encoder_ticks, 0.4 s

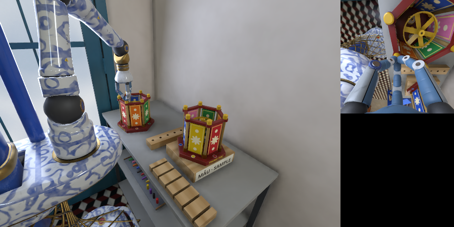R joints -70 9 -36 122 7 51 62, 345 211 212, 0 0 -100, 85 -53 0, 0, tips 0 -7 147, 7 4 147, -6 4 147. Torso joints 530. Base. Camera 53 -596 542, 52 72 -46, 81 -58 2
1255,2153,1640,3431,2128,2630,2750,0,0,-7,147,7,4,147,-6,4,147,530,0,0,2048

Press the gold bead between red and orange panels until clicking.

1264,2172,1645,3440,2145,2606,2735,0,0,-1,144,-3,-1,142,2,-1,143,528,0,0,2048
